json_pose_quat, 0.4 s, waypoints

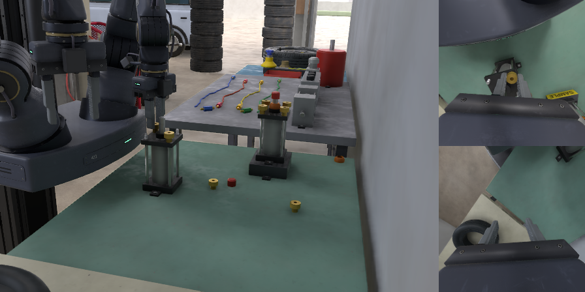R 311 -290 275, 0 0 -100, 57 82 0, 60. L 259 65 162, 0 0 -100, 23 97 0, 22. Base. Camera 814 -864 473, -36 88 -33, 92 38 3
{"right": {"position": [0.311, -0.290, 0.275], "rotation": [0.003, -0.300, -0.954, -0.001], "gripper": 0.060}, "left": {"position": [0.259, 0.065, 0.162], "rotation": [0.001, -0.116, -0.993, 0.000], "gripper": 0.022}, "base": [0.000, 0.000, 0.000]}

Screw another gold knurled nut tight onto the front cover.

{"right": {"position": [0.310, -0.290, 0.275]}, "left": {"position": [0.260, 0.066, 0.161], "rotation": [0.001, -0.568, -0.823, 0.000], "gripper": 0.001}}
